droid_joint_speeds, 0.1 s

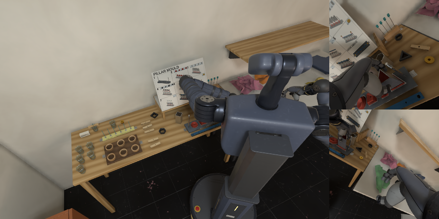R joints 12 42 5 132 58 -96 2, 431 -271 266, 0 0 -100, 87 50 0, 47, tips 15 16 124, 24 78 125, 7 78 125, -9 40 66, -21 39 60. L joints 75 27 -111 111 38 -95 129, 466 121 99, -1 3 -100, -82 -57 0, 40, tips 15 -20 124, 24 -76 125, 6 -74 125, -10 -43 56, -22 -42 51. Torso joints 792. Base. Camera -513 234 1097, 66 21 -72, 23 -97 -8

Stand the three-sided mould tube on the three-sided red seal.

[0.01, 0.00, -0.01, 0.00, 0.00, 0.00, 0.00, 0.51, 0.000, 0.000, 0.000, 0.000, 0.000, 0.000, 0.000, 0.000, 0.000, 0.000, 0.000, 0.000, 0.000, 0.000, 0.000, 0.27, 0.27, 0.07, 0.33, 0.06, 0.09, -0.40, 0.40, 0.000, 0.000, 0.000, -0.002, 0.019, 0.000, 0.001, 0.019, 0.001, -0.010, -0.007, 0.033, -0.011, -0.018, 0.012, 0.000, 0.000, 0.000, 0.00]
